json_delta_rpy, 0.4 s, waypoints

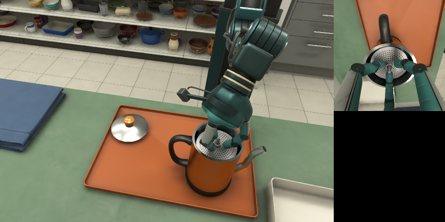R 537 85 166, -1 2 -100, -94 35 1, 26, tips 0 -22 152, 19 11 152, -17 10 153. Camera 903 120 605, -64 -30 -71, -45 89 3

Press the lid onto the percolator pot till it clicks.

{"arm": {"position": {"x": -2.3, "y": -15.4, "z": 47.9}, "rotation": {"roll": -0.5, "pitch": -0.2, "yaw": -5.1}, "grip": 0.30, "thumb": {"thumb_x": 0.0, "thumb_y": -9.7, "thumb_z": 0.0}, "index": {"index_x": 8.0, "index_y": 5.0, "index_z": 0.0}, "middle": {"middle_x": -9.1, "middle_y": 5.0, "middle_z": 0.0}}}
